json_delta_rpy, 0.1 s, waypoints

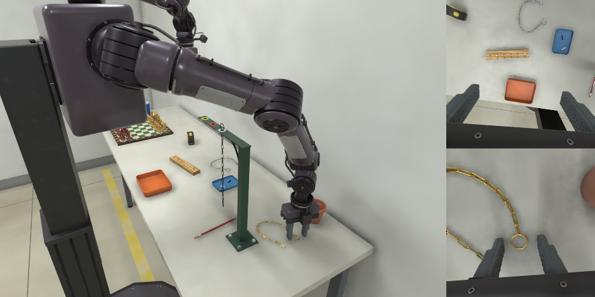R 509 -312 17, 0 0 -100, 95 -32 0, 44. L 436 269 437, 0 0 -100, 0 -100 0, 110. Base. Camera -88 -771 695, 50 74 -45, 83 -56 -1

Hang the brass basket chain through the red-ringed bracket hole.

{"right": {"position": {"x": -0.9, "y": -0.4, "z": -5.5}, "rotation": {"roll": -0.1, "pitch": 0.0, "yaw": 0.8}}, "left": {"position": {"x": -0.1, "y": -0.9, "z": 0.2}, "rotation": {"roll": 0.0, "pitch": -0.1, "yaw": 0.0}}, "base": {"forward": 0.6, "left": 0.3, "turn_left": 0.0}}
